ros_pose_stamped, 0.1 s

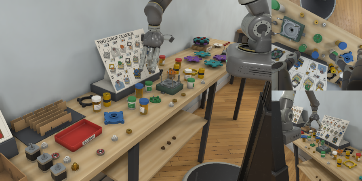R 522 27 210, 0 -1 -100, -3 100 -1, 96, tips 0 -67 176, 30 125 157, 0 53 178, -30 125 157. Base. Camera 221 1211 647, 28 -85 -44, -95 -32 1
pose: {position: {x: 0.5215, y: 0.0274, z: 0.2097}, orientation: {x: 0.015, y: -1.000, z: 0.003, w: 0.002}}
gripper: {position: 0.0959}
thumb: {thumb_x: 0.0000, thumb_y: -0.0667, thumb_z: 0.1763}
index: {index_x: 0.0303, index_y: 0.1249, index_z: 0.1566}
middle: {middle_x: 0.0000, middle_y: 0.0525, middle_z: 0.1780}
ring: {ring_x: -0.0303, ring_y: 0.1249, ring_z: 0.1566}
base: {forward: 0.0000, left: 0.0000, turn_left: 0.000}

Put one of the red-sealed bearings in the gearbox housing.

pose: {position: {x: 0.5291, y: 0.0873, z: 0.1905}, orientation: {x: 0.018, y: -1.000, z: -0.001, w: -0.001}}
gripper: {position: 0.0767}
thumb: {thumb_x: 0.0000, thumb_y: -0.0577, thumb_z: 0.1763}
index: {index_x: 0.0303, index_y: 0.1248, index_z: 0.1566}
middle: {middle_x: 0.0000, middle_y: 0.0405, middle_z: 0.1690}
ring: {ring_x: -0.0303, ring_y: 0.1248, ring_z: 0.1566}
